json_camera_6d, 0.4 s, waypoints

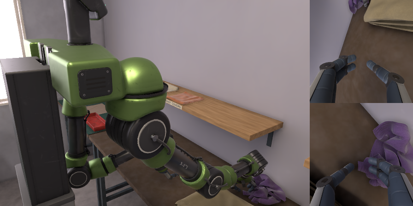R 440 424 1196, 33 70 63, 94 -24 -23, 33, tips 0 -26 146, 12 25 147, -12 25 147. L 117 338 1228, 68 41 60, -30 91 -28, 24, tips 0 21 146, 12 -20 146, -12 -20 146. Base. Camera 1607, 0 -94 -33
{"right": {"position": [0.440, 0.424, 1.196], "rotation": [0.008, -0.670, 0.742, 0.943, -0.242, -0.229], "gripper": 0.033, "thumb": [0.000, -0.026, 0.146], "index": [0.012, 0.025, 0.147], "middle": [-0.012, 0.025, 0.147]}, "left": {"position": [0.117, 0.338, 1.228], "rotation": [0.665, -0.012, -0.747, -0.302, 0.910, -0.284], "gripper": 0.024, "thumb": [0.000, 0.021, 0.146], "index": [0.012, -0.020, 0.146], "middle": [-0.012, -0.020, 0.146]}, "base": [0.000, 0.000, 0.000]}

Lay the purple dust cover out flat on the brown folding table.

{"right": {"position": [0.440, 0.434, 1.201], "rotation": [0.021, -0.647, 0.762, 0.949, -0.227, -0.219], "gripper": 0.033, "thumb": [0.000, -0.026, 0.146], "index": [0.012, 0.025, 0.147], "middle": [-0.012, 0.024, 0.147]}, "left": {"position": [0.117, 0.338, 1.228], "rotation": [0.665, -0.012, -0.747, -0.303, 0.910, -0.284], "gripper": 0.024, "thumb": [0.000, 0.022, 0.146], "index": [0.012, -0.021, 0.146], "middle": [-0.012, -0.020, 0.147]}, "base": [0.000, 0.000, 0.000]}
